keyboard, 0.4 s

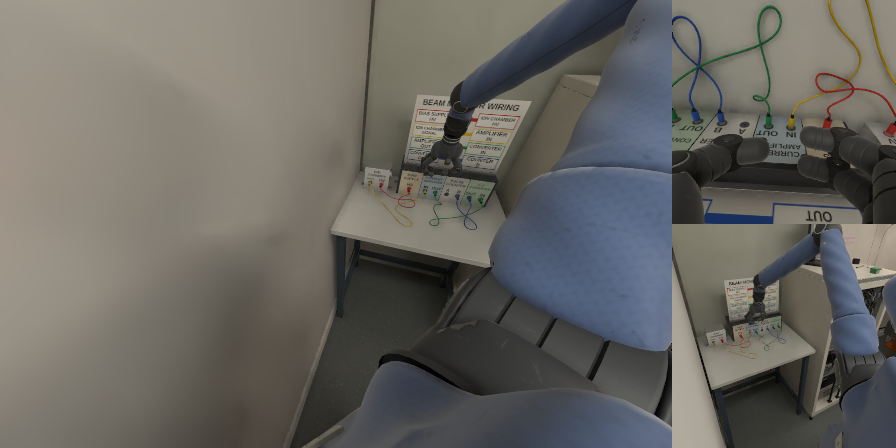R 442 473 891, 10 94 31, -95 0 30, 27, tips 0 -25 159, 15 24 160, -15 24 160. Base. Head -39 40. Camera 662, 0 65 76, 100 0 0

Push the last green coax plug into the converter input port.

> a27 r12 w7 i2 l1
